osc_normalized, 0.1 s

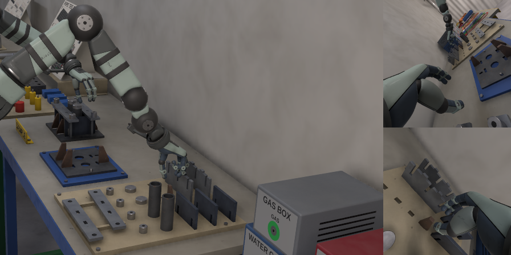R 528 -365 958, 1 0 -100, 99 -12 1, 27, tips 13 19 105, 20 59 105, 6 59 105, -8 34 55. L 545 194 1019, 7 -34 -94, -19 92 -34, 50, tips 13 -8 104, 20 -70 105, 5 -71 106, -8 -34 55. Base. Camera -395 -1638 1645, 58 75 -33, 80 -59 7

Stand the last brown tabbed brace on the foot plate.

[0.000, -0.009, -0.027, -0.004, -0.001, -0.006, 0.33, 0.000, 0.000, 0.000, 0.000, 0.000, 0.000, 0.000, 0.000, 0.000, 0.000, 0.000, 0.000, 0.000, 0.000, 0.000, 0.000, 0.000, 0.000, -0.24, 0.000, 0.000, 0.000, 0.000, 0.000, 0.000, 0.000, 0.000, 0.000, 0.000, 0.000, 0.000, 0.000, 0.000, 0.000]
